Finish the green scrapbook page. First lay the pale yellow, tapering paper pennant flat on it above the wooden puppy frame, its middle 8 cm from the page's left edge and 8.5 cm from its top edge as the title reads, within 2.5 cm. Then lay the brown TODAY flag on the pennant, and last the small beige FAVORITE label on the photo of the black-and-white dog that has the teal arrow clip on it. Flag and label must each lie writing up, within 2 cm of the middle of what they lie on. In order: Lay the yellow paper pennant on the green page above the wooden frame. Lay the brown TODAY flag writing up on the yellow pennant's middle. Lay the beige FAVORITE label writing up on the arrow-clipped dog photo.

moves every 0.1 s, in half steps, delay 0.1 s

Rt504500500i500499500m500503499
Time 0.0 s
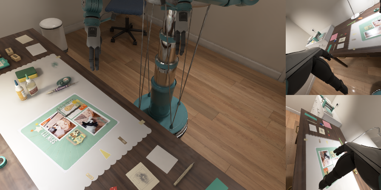C545 R458638440500600500502500400096t515488623i521606624m504606625e432565528 L543625455500600500498500600096t515512623i521394624m504394625e616581490

Rt504509501m500517495
Rt503510502i501486504m500517495
Rt501513501i502482504m500517494
Rt501510500i503482503m500515492
Ri501482502m500513494
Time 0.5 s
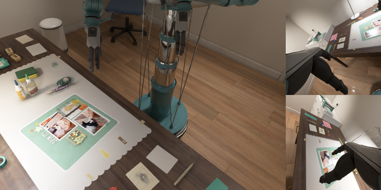C545 R458638440500600500502500400091t519502625i523588628m504628618e432565528 L543625455500600500498500600096t515512623i521394624m504394625e616581490

Ri500482500m500509496
Ri499482499m500506497
Ri498482498m500506497
Ri498483496m500506497
Ri498485496m500505498
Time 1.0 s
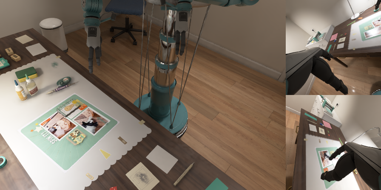C545 R458638440500600500502500400081t520505624i522560627m504642611e432565528 L543625455500600500498500600096t515512623i521394624m504394625e616581490

Rm500505497
Ri499493496
hold
Ri500496497 L506500499
Ri500497498 L524500496500498500500
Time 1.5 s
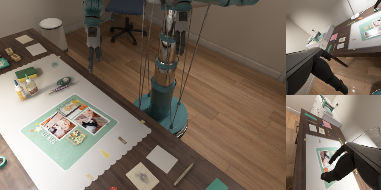C545 R458638440500600500502500400078t520505624i520548621m504647609e432565528 L544625455500600500498500600096t515512623i521394624m504394625e616581490

L549500491500496500500
L574500484500492500500
L593500482500490500500e580480507
L605500479500490500500e590472510
L610500476500490500500e594466514
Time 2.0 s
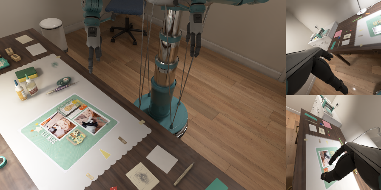C545 R458638440500600500502500400077t520505624i520546620m504647609e432565528 L563625451500600500492500600096t515512623i521394624m504394625e633577492

L613502477500490500500e592462518
L611500478500490500500e586456520
L605500479500490500500e578454522
L597500480500490500500e566454520
L580500483499492498500
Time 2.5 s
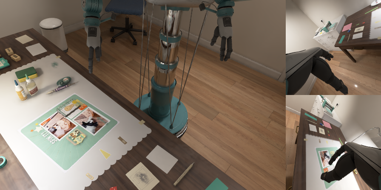C545 R458638440500600500502500400077t520505624i520546620m504647609e432565528 L589625446499600500484500599096t515512623i521394624m504394625e652569497

L559500489
L532500494500498500500
hold
hold
hold
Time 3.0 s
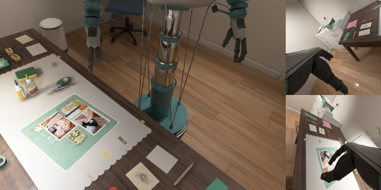C545 R458638440500600500502500400077t520505624i520546620m504647609e432565528 L599625444500600500481500598096t515512623i521394624m504394625e660562500

R500502500
R502512495501504497500
R508526488504510494500e515516484
R513542481504516489500e523524472
R522556470505522487500e530532460
R534568463507524486500e541540446
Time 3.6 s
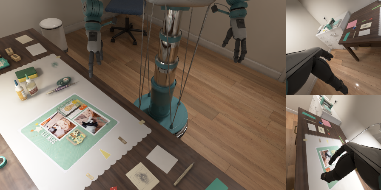C545 R460644437505600502493502400077t520505624i520546620m504647609e437570522 L599625444500600500481500598096t515512623i521394624m504394625e660562500

R547570453507524486500e549540434
R556568444507524486500e556536424
R564562438507524486500e560528415
R566550433506520489500e562518410
R563536430503516492500e561508413
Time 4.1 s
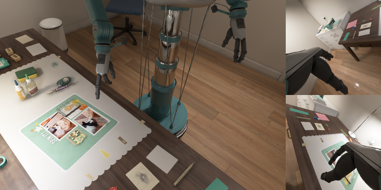C545 R474662423519598506473511404077t520505624i520546620m504647609e451578502 L599625444500600500481500598096t515512623i521394624m504394625e660562500

R556522431501514497500e559500416
R547510435498510501500e552494426
R534502440496508502500e544490438
R523498454496506502500e534490454
R513496470e524490470
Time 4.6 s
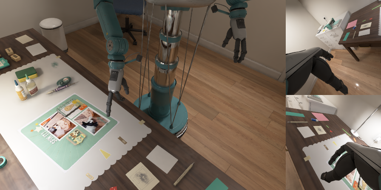C545 R487666406522598504464511408077t520505624i520546620m504647609e464576484 L599625444500600500481500598096t515512623i521394624m504394625e660562500

R506496484498502501500e510494484
hold
hold
hold
hold
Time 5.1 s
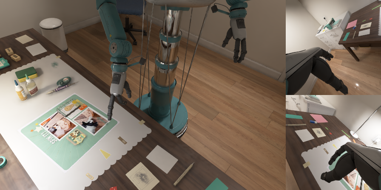C545 R488665403521598502462510408077t520505624i520546620m504647609e466576482 L599625444500600500481500598096t515512623i521394624m504394625e660562500

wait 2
L500502500
Re495506502 L500506500e496512506
R500498500 L500510500e496520511
L500512500e496524511
L500514500e495522509
Re488514503 L500516500e494524507
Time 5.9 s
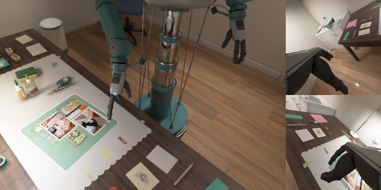C545 R488665403521598502462510408077t520505624i520546620m504647609e464577483 L599627444500600500481500598096t515512623i521394624m504394625e660565501

Re486518504 L500520500e494528507
Re483522506 L500524500e494532507
Re481524506 L500526500e496534506
Re480524505 L500528500e496536506
Re480526505 L500530500e494538507
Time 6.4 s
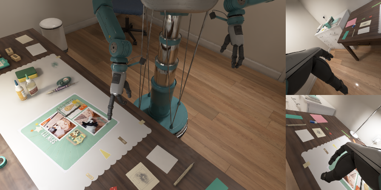C545 R488665403521598502462510408077t520505624i520546620m504647609e459584485 L599633444500600500481500598096t515512623i521394624m504394625e659574504

Re480526505 L500532500e494540507
Re479528503 L500534500e494542507
Re479530503 L500536500e496546506
Re478532501 L500540500e496548506
R500498500e478532501 L500542500e496550506
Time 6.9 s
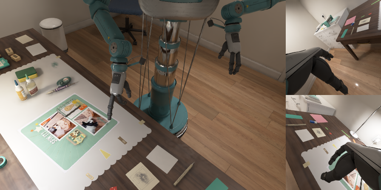C545 R488665403521598502462510408077t520505624i520546620m504647609e453591486 L599642444500600500481500598096t515512623i521394624m504394625e658585506

Re480532500 L500542500e496550506
Re481534498 L500542500e494550507
Re481534498 L500544500e494550507
Re483532497 L500546500e494550507
Re483532497 L500548500e494550507
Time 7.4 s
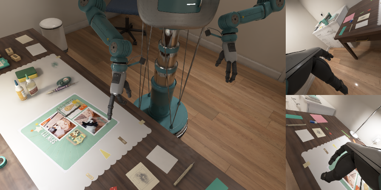C545 R488665403521598502462510408077t520505624i520546620m504647609e448600486 L599654444500600500481500598096t515512623i521394624m504394625e657598508

Re484532494 L500548500e494550507
Re484532494 L500548500e494550507
Re486532493 L500546500e494550507
Re486532493 L500546500e495550504
Re487534491 L500544500e495550504
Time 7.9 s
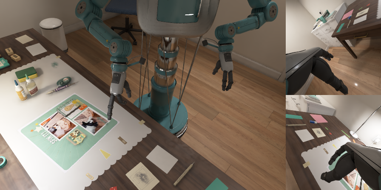C545 R488665403521598502462510408077t520505624i520546620m504647609e444609484 L599666444500600500481500598096t515512623i521394624m504394625e655611510

Re487534491 L500544500e495550504
Re489534490 L501544502e495550504
Re488534488 L500544500e495550504
Re488534488 L500546500502500499500e495550504
Re490532487 L500546500e495550504
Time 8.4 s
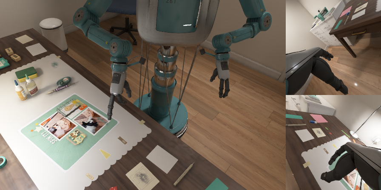C545 R488665403521598502462510408077t520505624i520546620m504647609e440618482 L599678444500600500481500598096t515512623i521394624m504394625e654624511

Re490532487 L500544500e496548506
Re491532484 L500542500e496548506
Re491534484 L500542500e496548506
Re493534484 L500542500e496548506
Re492532482 L500538500e496546506
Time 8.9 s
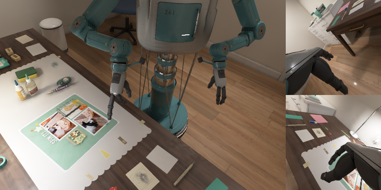C545 R488665403521598502462510408077t520505624i520546620m504647609e438625479 L599688444500600501481499598096t515512623i521394624m504394625e654634512

Re492532482 L500536500e496546506
R500502500e494534481 L500534500e498546505
Re494530483 L500534500e496540506
Re495524485 L500530500e494534507
Re498520486 L500528500e494530507
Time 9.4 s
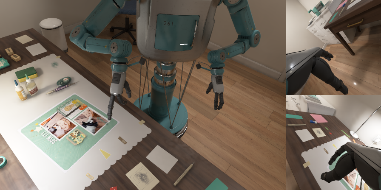C545 R488665403521598502462510408077t520505624i520546620m504647609e435634474 L599699444500600501481499598096t515512623i521394624m504394625e652648514

Re499520487 L498526501e494528507
Re499518487 L500524500e493526508
Re499514487 L500520500e493524510
R500502500 L500518500e493520510
L500514500e493516510
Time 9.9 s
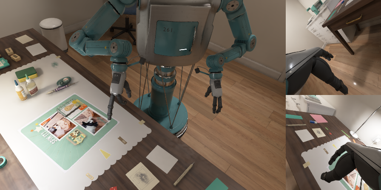C545 R488665403521598502462510408077t520505624i520546620m504647609e435638471 L599705444500600501481499598096t515512623i521394624m504394625e651654516

R500502500 L500510500e493514510
L500508500e492512510
L500506500e492508510
L500504500498500501500e494504507
L500502500
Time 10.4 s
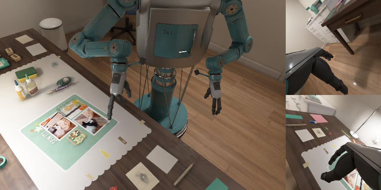C545 R488665403521598502462510408077t520505624i520546620m504647609e435640471 L599707444500600501481499598096t515512623i521394624m504394625e649657519

hold
hold
R499504498
R492514488503498501500
R487526475507498501500
R480536465509500500500
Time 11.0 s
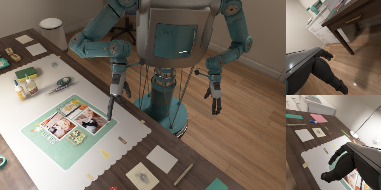C545 R487667402521598504463511408077t520505624i520546620m504647609e435640470 L599707444500600500481500598096t515512623i521394624m504394625e649657519

R477544458509498500500
R473546455509498500500
R474546457509498500500
R479538463507500501500
R483528473504500500500
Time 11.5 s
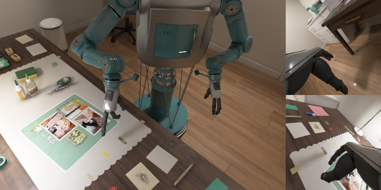C545 R481678391520597513464520409077t520505624i520546620m504647609e438641466 L599707444500600500481500598096t515512623i521394624m504394625e649657519

R492514486
R498506496
hold
hold
hold
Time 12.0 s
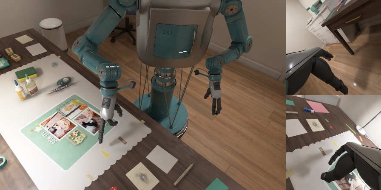C545 R479680389520597514464521409077t520505624i520546620m504647609e439641466 L599707444500600500481500598096t515512623i521394624m504394625e649657519

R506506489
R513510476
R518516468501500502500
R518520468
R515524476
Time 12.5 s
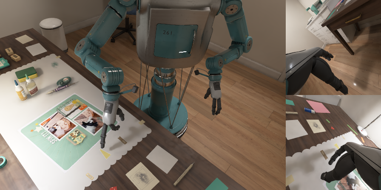C545 R483683383520597515464521409077t520505624i520546620m504647609e444642461 L599707444500600500481500598096t515512623i521394624m504394625e649657519

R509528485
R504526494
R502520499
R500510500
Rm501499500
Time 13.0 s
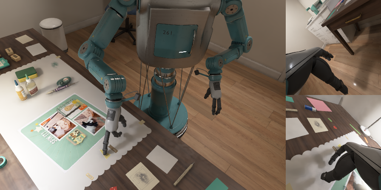C545 R484688381519597514464520409077t520505624i520546620m504648608e447644460 L599707444500600500481500598096t515512623i521394624m504394625e649657519

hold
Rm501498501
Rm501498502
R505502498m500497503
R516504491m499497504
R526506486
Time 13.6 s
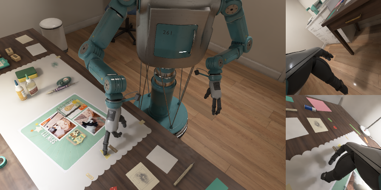C545 R485689380519597513464520409077t520505624i520546620m505647608e448644460 L599707444500600500481500598096t515512623i521394624m504394625e649657519

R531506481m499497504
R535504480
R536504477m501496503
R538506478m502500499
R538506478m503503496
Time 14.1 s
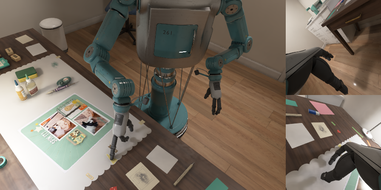C545 R493689375519597513463519409077t520505624i520546620m503648608e456644454 L599707444500600500481500598096t515512623i521394624m504394625e649657519

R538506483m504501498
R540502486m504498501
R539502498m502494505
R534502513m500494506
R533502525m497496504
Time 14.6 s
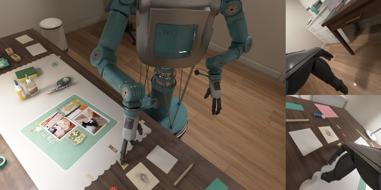C545 R502689373519597514463520409077t520505624i520546620m507649606e462644451 L599707444500600500481500598096t515512623i521394624m504394625e649657519

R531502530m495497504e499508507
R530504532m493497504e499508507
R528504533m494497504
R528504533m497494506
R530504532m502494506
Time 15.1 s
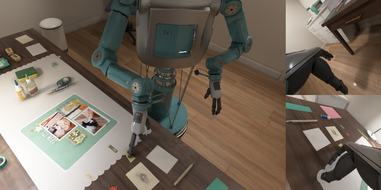C545 R511689381519597513464519409078t520505624i520546620m499650606e463647453 L599707444500600500481500598096t515512623i521394624m504394625e649657519

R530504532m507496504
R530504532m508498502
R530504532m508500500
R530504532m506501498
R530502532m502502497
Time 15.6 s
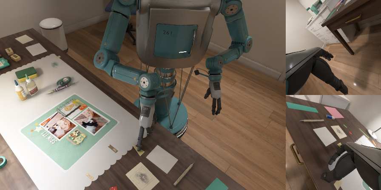C545 R518690389519597513464520409078t520505624i520546620m509651605e466650455 L599707444500600500481500598096t515512623i521394624m504394625e649657519

R529502531m496502498
R529502531m492498501
R529500531m492495504
R529500531m492493507
R529500531m495492507
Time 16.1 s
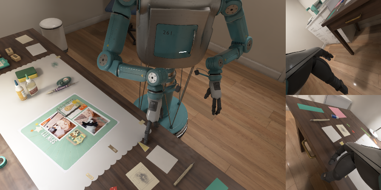C545 R526689397519597513464520409078t520505624i520546620m501650605e469653457 L599707444500600500481500598096t515512623i521394624m504394625e649657519

R530502532m499493506
R530504532m505492507
R529504531m508493506
R529504531m508495505
R530504532m508497504e513504505
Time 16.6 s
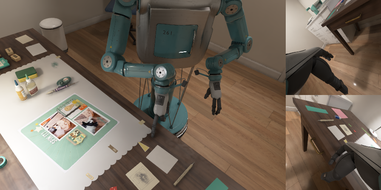C545 R533689404519597513463519409076t520505624i520546620m504646609e472655459 L599707444500600500481500598096t515512623i521394624m504394625e649657519

R530504532m505497504
R529504531m500497503
R530504532m494498501
R528504529m492502498
R522504525m492502497
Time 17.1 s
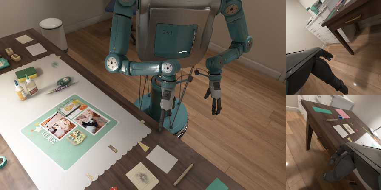C545 R541689413519597513464519409077t520505624i520546620m505648607e477657461 L599707444500600500481500598096t515512623i521394624m504394625e649657519

R515496518m492500498
R506480508m495499500
R497468497497500499500m500496504
R489464490489504500500m505498503
R477474484482508504500
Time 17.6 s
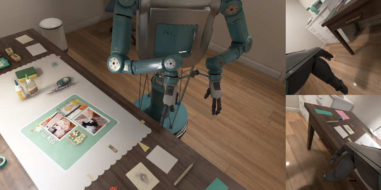C545 R542684414520598510463517409077t520505624i520546620m500647608e478657460 L599707444500600500481500598096t515512623i521394624m504394625e649657519

R470488478474510505500m504500501
R464498474469512505500
R464502474467512504500e463500510
R465504476467510504500
R468504477469510505500
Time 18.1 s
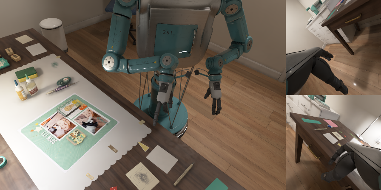C545 R533683407515597482454491412077t520505624i520546620m504647609e471657462 L599707444500600500481500598096t515512623i521394624m504394625e649657519

R471504480474510505500
R477502484479508503500
R484502490486504502500
hold
hold
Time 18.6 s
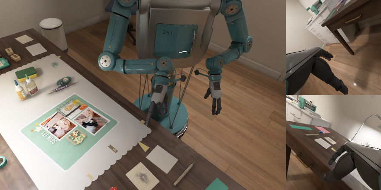C545 R528683402512593466450476417077t520505624i520546620m504647609e467658465 L599707444500600500481500598096t515512623i521394624m504394625e649657519

hold
R494498496508498499500
R488494492514496498500
R482490489523492496500
R476490487529490496500
